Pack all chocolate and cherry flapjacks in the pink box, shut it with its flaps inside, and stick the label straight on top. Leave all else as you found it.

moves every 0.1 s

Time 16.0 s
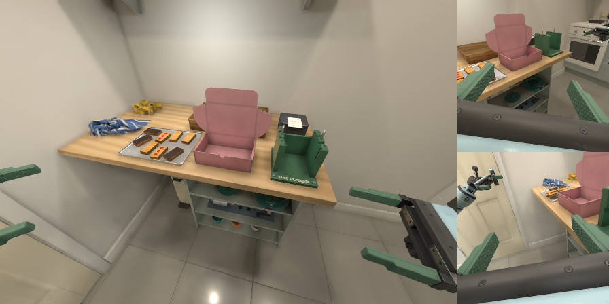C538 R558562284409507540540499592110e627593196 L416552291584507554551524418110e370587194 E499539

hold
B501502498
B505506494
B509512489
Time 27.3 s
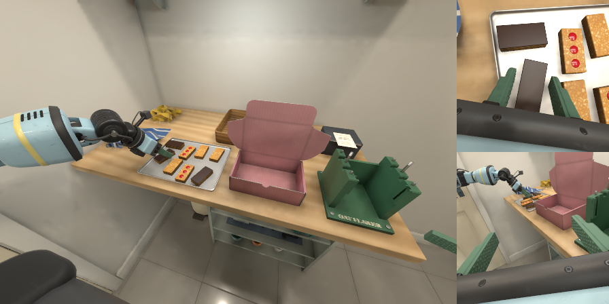C539 R572562265425507566566499575110e611593160 L441593366534582546580500440050e370538283 E517539

L503507504
hold
hold
L500499500500500500484
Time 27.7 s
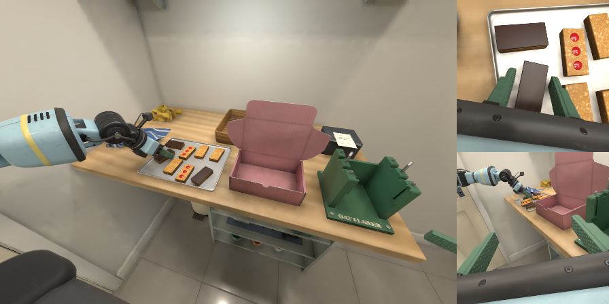C539 R572562265425507566566499575110e611593160 L441594366534582546580500440050e371538285 E517539

hold
hold
hold
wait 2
L501489499
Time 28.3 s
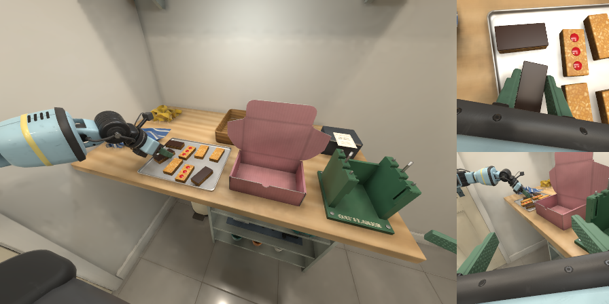C539 R572562265425507566566499575110e611593160 L441594366534582545580500440036e371538285 E517539

L503478499
L512472496500499500500
L523472492500498500500
L536474488500497500500e513486512
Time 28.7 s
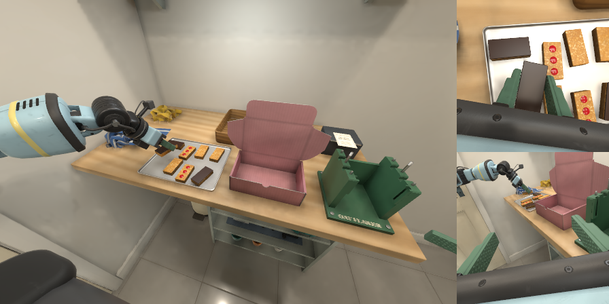C539 R572562265425507566566499575110e611593160 L448582364534582546581500441036e372536286 E517539

L545478486500495500500e518485518
L550484486500495499500e524485522
L551489486500495499500
L552492486500495500500
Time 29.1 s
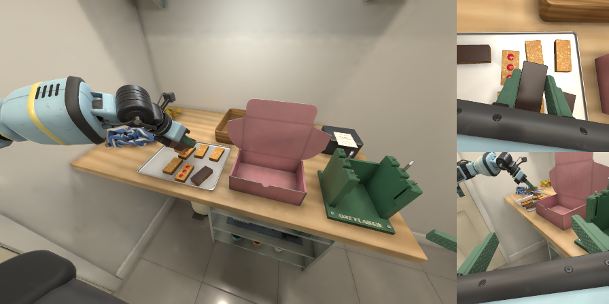C539 R572561264425507566566499575110e611593160 L469575358530582549585500448036e382529294 E517539

L553494485500495500500
L552494485500495500500e540487524
L552494484500495500500e544485522
L552494484500495499500e548487520
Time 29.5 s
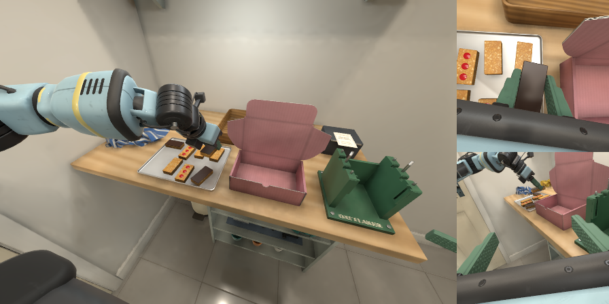C539 R572562265425507566566499575110e611593160 L491573351526582552589500454036e399523305 E517539

L551494484499495499500e549489517
L551494484499495500500e551489514
L551495484500496500500e554491511
L552497484500496500500e556494508
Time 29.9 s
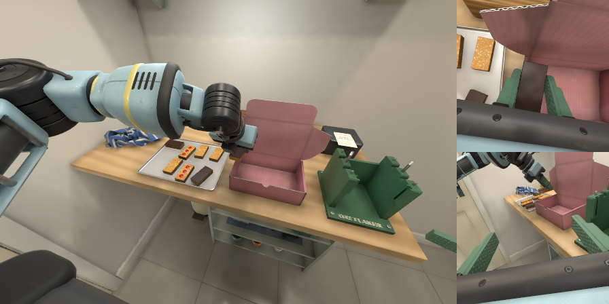C539 R572562265425507566566499575110e611593160 L513570344523582553592500461036e421519311 E517539

L552499484500495500500e557495504
L552503484500495500500e556499501
L550507485500495500500e557501497
L548511487500496500500
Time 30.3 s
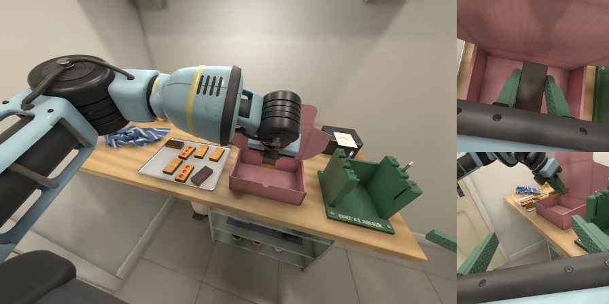C539 R572562264425507566566499575110e611593160 L535572338518582554595500468036e446518311 E517539

L544514489500496500500
L534511491500497500500
L522508494500498500500
L510503497
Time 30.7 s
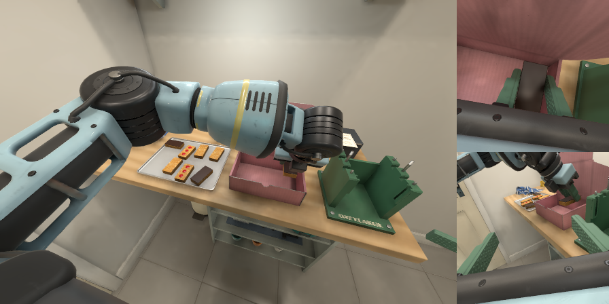C539 R572562264425507566566499575110e611593160 L548576334516582555596500472036e462521308 E517539

hold
hold
L500511503
L499522506
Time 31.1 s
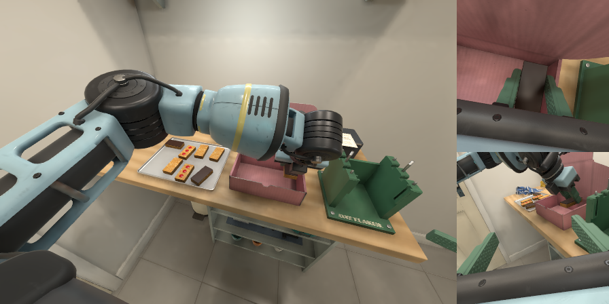C539 R572562264425507566566499575110e611593160 L548580335516582555596500472036e463522308 E517539

L499529508
L499528508
L499524506
L500517504
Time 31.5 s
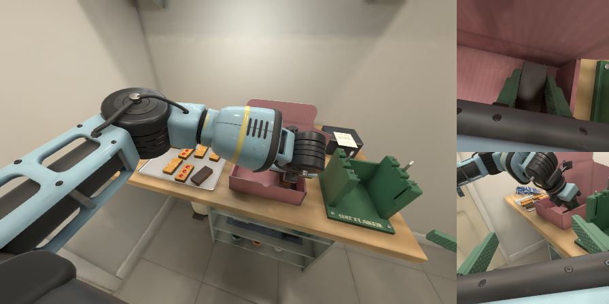C539 R572562264425507566566499575110e611593160 L548590338516582555596500472036e464529309 E517539

L501512502
L500510501500500500507
L500506501
hold
